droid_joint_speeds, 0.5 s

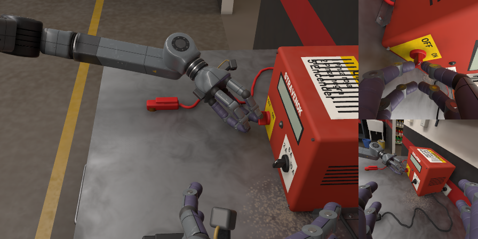R joints 26 54 -12 124 93 -57 54, 663 -127 290, 45 81 -38, 89 -38 25, 151, tips 22 -87 176, 22 87 176, -22 87 176, -22 -87 176. L joints 17 54 -26 80 -54 39 -99, 760 288 58, 66 -67 -35, 0 -47 88, 10, tips 22 14 177, 22 -16 175, -22 -9 175, -22 9 175. Torso joints 650. Camera 548 -381 710, 4 72 -69, 100 -4 1

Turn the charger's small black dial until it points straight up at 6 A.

[0.00, 0.00, 0.00, 0.00, 0.00, 0.00, 0.00, 0.00, 0.000, 0.000, 0.000, 0.000, 0.000, 0.000, 0.000, 0.000, 0.000, 0.000, 0.000, 0.000, 0.24, 0.38, -0.37, 0.42, -0.65, -0.29, 0.64, 0.87, 0.000, 0.012, 0.000, 0.000, -0.003, 0.002, 0.000, -0.015, 0.002, 0.000, 0.015, 0.002, 0.000]
